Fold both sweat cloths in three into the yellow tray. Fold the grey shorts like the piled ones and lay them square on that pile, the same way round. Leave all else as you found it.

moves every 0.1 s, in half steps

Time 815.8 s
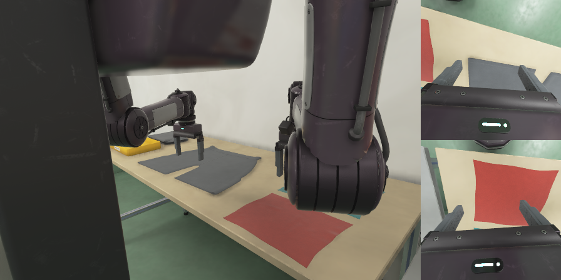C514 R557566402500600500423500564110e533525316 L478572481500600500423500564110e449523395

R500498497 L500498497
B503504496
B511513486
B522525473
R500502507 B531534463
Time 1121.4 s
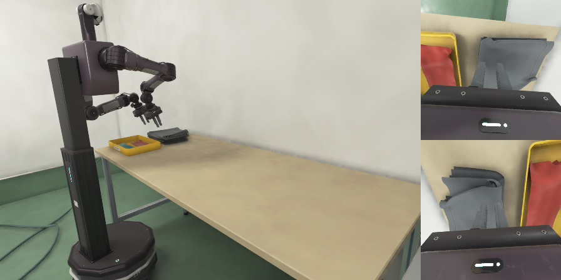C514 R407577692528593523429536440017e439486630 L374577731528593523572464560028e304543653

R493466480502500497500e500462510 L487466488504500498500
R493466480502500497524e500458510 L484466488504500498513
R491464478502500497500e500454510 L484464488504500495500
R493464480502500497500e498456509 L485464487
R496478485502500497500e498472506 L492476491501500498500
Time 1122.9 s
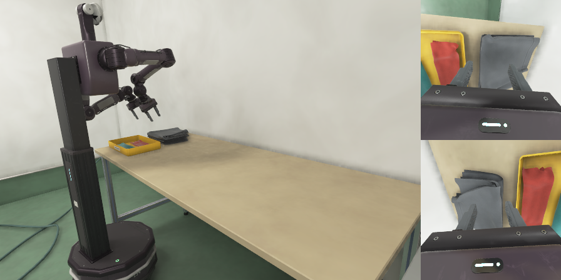C514 R404563683533590528431543442055e439467634 L368563726532591527570458558069e304542640

R498484493501500498500e496480502 L494484495501500498500e494500498
R493468482502500497538e490458507 L488468489502500497512e494498488
R491462476502500497500e485448507 L482462484504500495500e497498488
R491464476502500497524e484446505 L482464484504500495510e495498489
R491466478502500497500e481448506 L487468488504500498500e492500497
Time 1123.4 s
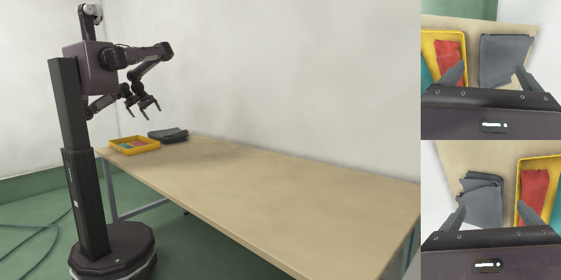C514 R402556680535589529432545443103e436456635 L365555724535589529568454557104e302542636

R493470482502502497507e479450505 L490470490504500498506e492500501
R496476485502502497500e482458501 L489474492e496500499
R495478486e486468499 L490478493501500498500e501500498
R497486490501500498500e494482498 L495486494e503500500
Le502500501
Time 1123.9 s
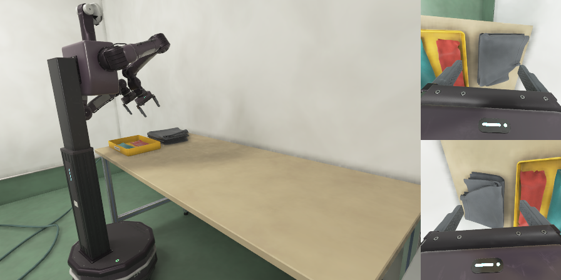C514 R401549676537588531432548444110e431446636 L362549723537588531568452556110e301541635

hold
hold
hold
hold
R498498496
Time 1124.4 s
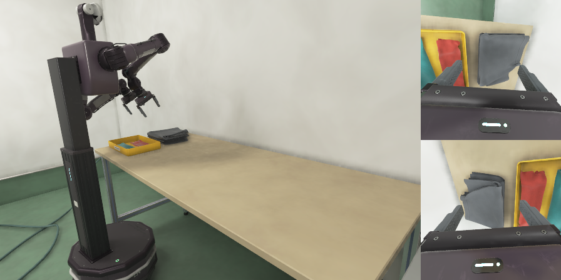C514 R401549676537588531432548444110e431446636 L362549723536588531568452556110e301541635

hold
hold
hold
hold
hold
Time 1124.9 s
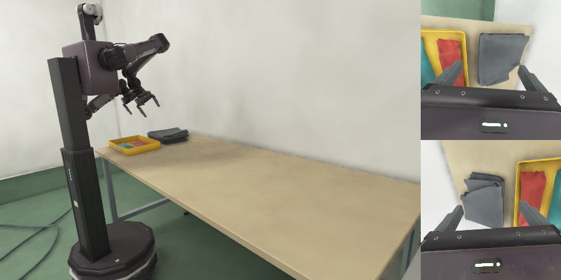C514 R401549676537588531433548444110e431446636 L362549723536588531568452556110e301541635

hold
hold
hold
hold
hold
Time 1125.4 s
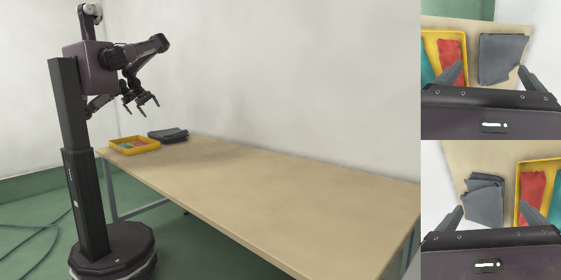C514 R401549676537588531432548444110e431446636 L362549723536588531568452556110e301541635

done
